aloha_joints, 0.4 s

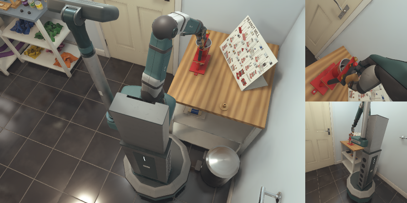R joints 16 13 119 8 -18, 560 -143 1065, 0 -19 -98, 100 -4 1, 19, tips 15 29 124, 24 64 125, 6 63 126. Torso joints 679. Base. Camera -506 -250 2125, 47 21 -86, 32 -95 -6
[0.286, 0.235, 2.081, 0.145, -0.306, 0.20, 0.015, 0.029, 0.124, 0.024, 0.064, 0.125, 0.006, 0.063, 0.126, 0.679, 0.000, 0.000, 0.000]

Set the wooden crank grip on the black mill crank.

[0.285, 0.265, 2.096, 0.100, -0.305, 0.06, 0.015, 0.032, 0.124, 0.023, 0.062, 0.125, 0.006, 0.061, 0.125, 0.679, 0.000, 0.000, 0.000]
